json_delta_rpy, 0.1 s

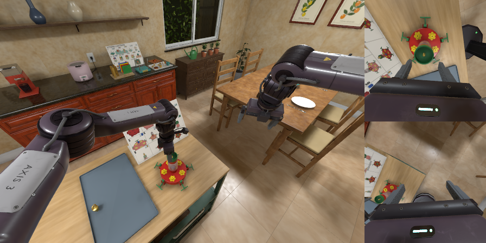R 549 -342 413, 27 -11 -96, -38 -92 -1, 110. L 566 31 209, 1 0 -100, -99 -13 -1, 70. Base. Camera 142 -9 803, 75 -5 -66, -7 -100 0

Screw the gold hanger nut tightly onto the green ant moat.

{"left": {"position": {"x": -8.7, "y": 19.2, "z": -0.3}, "rotation": {"roll": -0.2, "pitch": -0.1, "yaw": 8.2}, "grip": 0.40}}
